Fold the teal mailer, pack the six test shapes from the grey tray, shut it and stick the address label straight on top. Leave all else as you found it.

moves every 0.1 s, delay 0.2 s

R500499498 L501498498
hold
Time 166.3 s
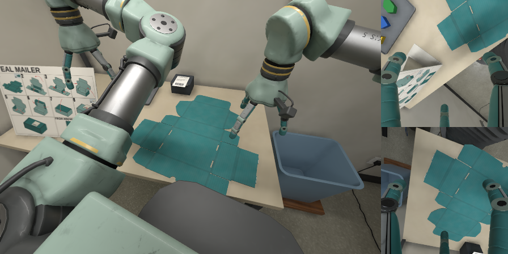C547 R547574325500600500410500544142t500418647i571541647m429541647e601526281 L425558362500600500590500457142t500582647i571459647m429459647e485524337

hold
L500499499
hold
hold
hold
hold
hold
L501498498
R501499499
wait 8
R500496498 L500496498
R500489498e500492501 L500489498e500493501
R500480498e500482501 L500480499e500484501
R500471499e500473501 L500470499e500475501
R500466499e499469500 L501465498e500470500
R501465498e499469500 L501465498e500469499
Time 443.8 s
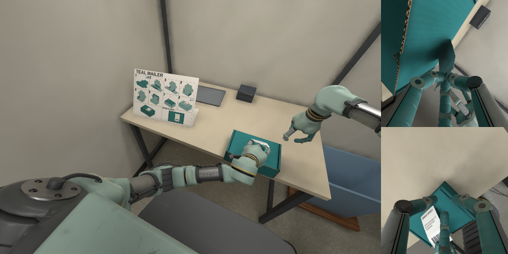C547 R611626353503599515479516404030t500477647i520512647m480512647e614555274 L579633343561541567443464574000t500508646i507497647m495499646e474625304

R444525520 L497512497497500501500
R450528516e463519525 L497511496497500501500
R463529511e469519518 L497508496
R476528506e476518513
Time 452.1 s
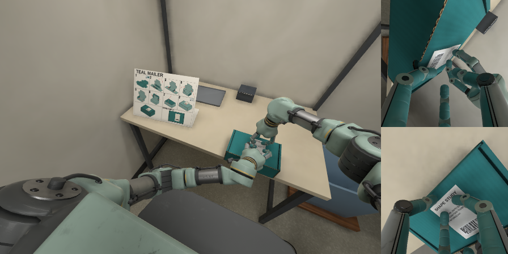C547 R588643362504599515479515403030t500477647i520512646m480511646e597566286 L578637341561545566444466575033t500524647i522488647m479488647e474626303

L500499500500500500500i498500499
L500499500
hold
Ri502502502m500502501
L500499500
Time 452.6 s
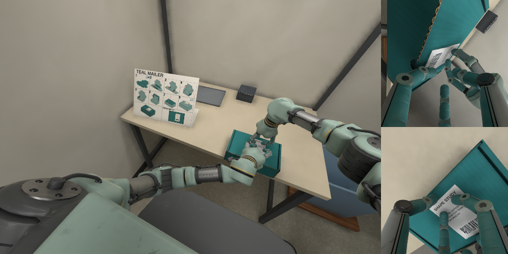C547 R588643362504599515479515403030t500477647i520511646m480510646e597566287 L578637342561545565444466576032t500524647i521488646m479488647e474626304

Rm501502501
Ri502502503
Rm501503502
hold
L499500497
Ri502503502 L498501495
Rm500504501 L497501493
L496501494
Ri501503502 L496501494
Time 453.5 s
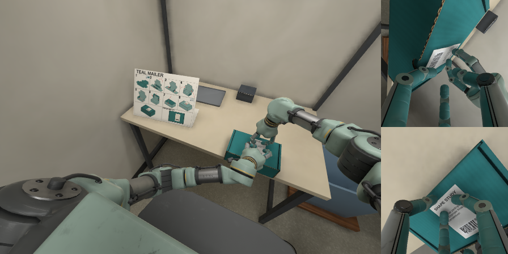C547 R588643362503599515479515403030t500477647i520511647m480511647e597566287 L578637340561545565444466576032t500524647i521488646m479488647e474626303

L496502494
L497502493
L496501493
L497501493
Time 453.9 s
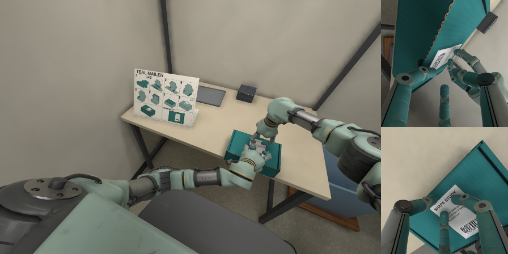C547 R588643362504599515479515403030t500477647i520511647m480511647e597566287 L577638338561545565444466576032t500524647i521488646m479488646e473627302

L496501493
Rm500504500 L497501493
L496501493
L497501493
